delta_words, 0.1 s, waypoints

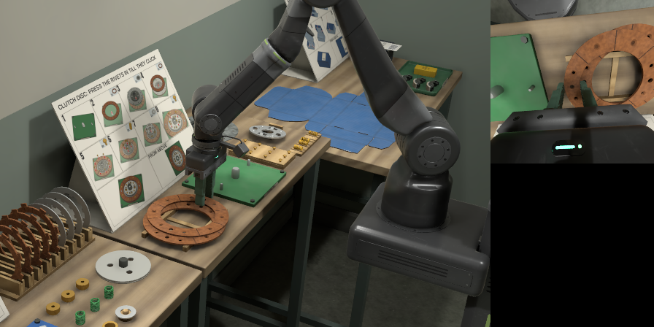R -28 909 1620, 0 100 0, -43 0 -90, 31. Base. Camera 939, 3 45 89, 100 -7 0

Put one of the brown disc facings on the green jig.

R right 11 up 22 away 23 tipaway 0 close 31 B500500500
